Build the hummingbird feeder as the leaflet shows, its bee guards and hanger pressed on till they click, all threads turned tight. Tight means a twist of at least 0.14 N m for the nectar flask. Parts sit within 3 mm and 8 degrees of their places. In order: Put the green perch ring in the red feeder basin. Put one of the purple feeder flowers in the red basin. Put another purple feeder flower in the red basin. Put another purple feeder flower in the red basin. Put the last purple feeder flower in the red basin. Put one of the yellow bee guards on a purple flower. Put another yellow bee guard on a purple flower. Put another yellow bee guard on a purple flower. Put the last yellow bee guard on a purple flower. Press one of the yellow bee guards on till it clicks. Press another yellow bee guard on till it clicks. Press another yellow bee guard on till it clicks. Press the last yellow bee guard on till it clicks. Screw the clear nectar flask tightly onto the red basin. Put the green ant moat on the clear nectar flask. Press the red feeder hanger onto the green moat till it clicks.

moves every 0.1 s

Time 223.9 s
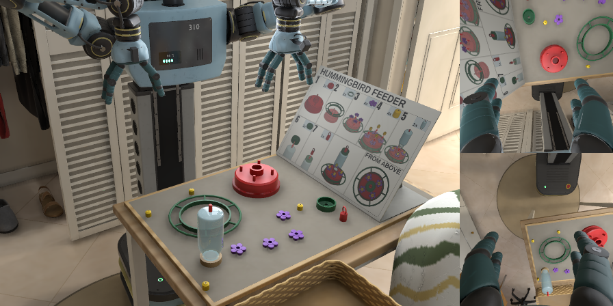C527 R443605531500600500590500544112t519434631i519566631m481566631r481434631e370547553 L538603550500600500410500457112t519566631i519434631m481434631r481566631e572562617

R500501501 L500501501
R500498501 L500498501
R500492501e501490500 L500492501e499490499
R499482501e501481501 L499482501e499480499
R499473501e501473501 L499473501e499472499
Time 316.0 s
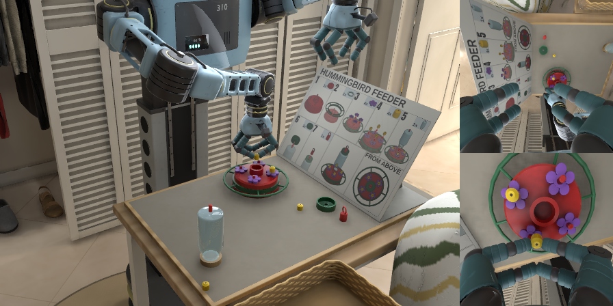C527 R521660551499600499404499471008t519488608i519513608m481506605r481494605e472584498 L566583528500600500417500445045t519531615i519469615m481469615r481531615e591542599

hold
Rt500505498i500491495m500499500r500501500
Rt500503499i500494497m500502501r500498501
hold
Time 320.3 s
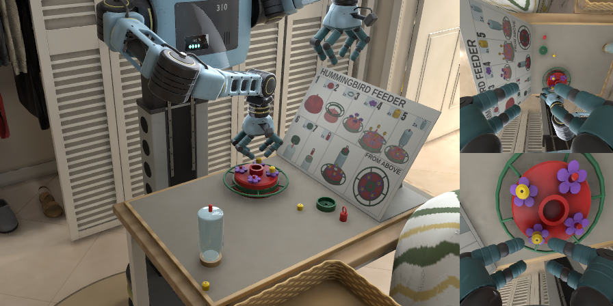C527 R522659551500600500405500467028t519478610i519522609m481522609r481478609e472584498 L566583528500600500417500445045t519531615i519469615m481469615r481531615e591542599

R521479463500483500500
R528489451500480501500
R532499444500478500500
R534508441500477500500
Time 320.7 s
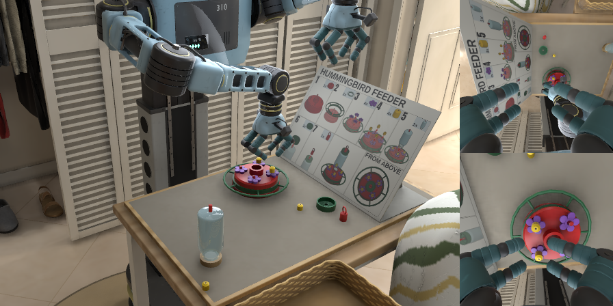C527 R530654538499600500414500450028t519478610i519522609m481522609r481478609e470579496 L566583528500600500417500445045t519531615i519469615m481469615r481531615e591542599

R533517442499476500500
R532524444499476499500
R528529450499478499500
R523531457499481499500
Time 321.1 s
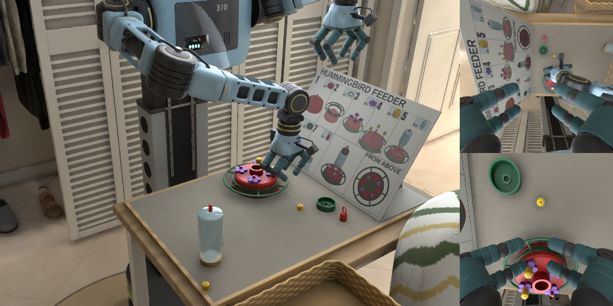C527 R540660520499600500429499429028t519478610i519522609m481522609r481478609e471582497 L566583528500600500417500445045t519531615i519469615m481469615r481531615e591542599

R517527469499485499500
R511522479499489499500
R506514489
hold
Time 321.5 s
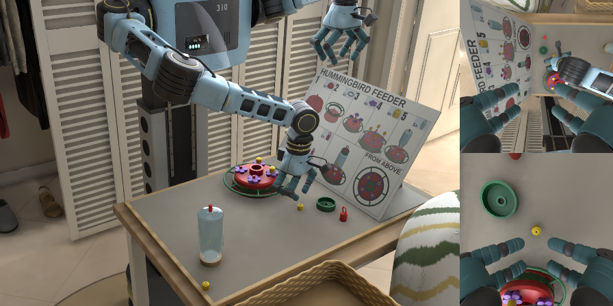C527 R544667511499600500440499420028t519478610i519522609m481522609r481478609e474586500 L566583528500600500417500445045t519531615i519469615m481469615r481531615e591542599

hold
hold
R499501500
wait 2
R499510501501499500500
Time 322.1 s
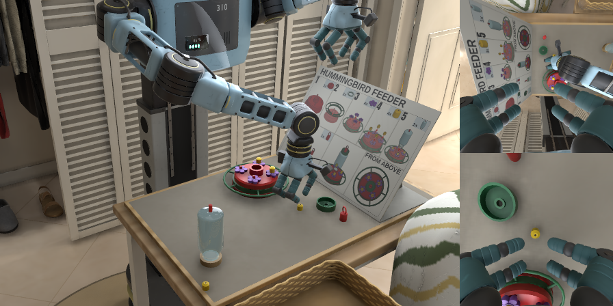C527 R545668511500600499440499420028t519478610i519522609m481522609r481478609e474586501 L566583528500600500417500445045t519531615i519469615m481469615r481531615e591542599

R499518501
R499522501
R499520501500500499500
R499515500500500499500
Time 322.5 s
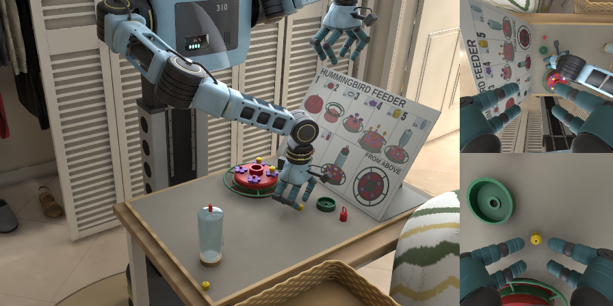C527 R545673511499600500441500419028t519478610i519522609m481522609r481478609e475589503 L566583528500600500417500445045t519531615i519469615m481469615r481531615e591542599

R499511500
hold
hold
hold
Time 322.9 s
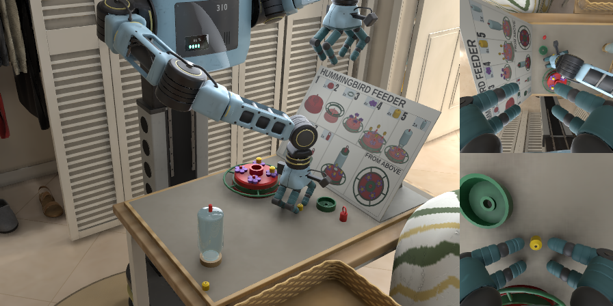C527 R545676511500600500441500419028t519478610i519522609m481522609r481478609e475591503 L566583528500600500417500445045t519531615i519469615m481469615r481531615e591542599

hold
Rt500505500i500495500m500495500r500505500
hold
Rt500505500i500495500m500495500r500505500
Rt500505500i500495500m500495500r500505500
